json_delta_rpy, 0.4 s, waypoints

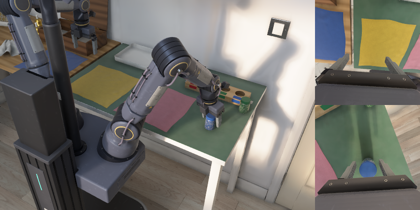R 363 -416 41, 24 -9 -97, -34 -94 0, 70. L 387 272 172, 0 0 -100, 0 -100 0, 110. Base. Camera -648 -713 912, 69 38 -61, 50 -87 2

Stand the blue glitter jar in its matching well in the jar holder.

{"right": {"position": {"x": 0.1, "y": 0.3, "z": 0.1}, "rotation": {"roll": 0.0, "pitch": 0.1, "yaw": 0.0}, "grip": 0.34}, "left": {"position": {"x": 0.0, "y": 0.0, "z": -0.1}}, "base": {"forward": -0.1, "left": 0.2, "turn_left": 0.0}}
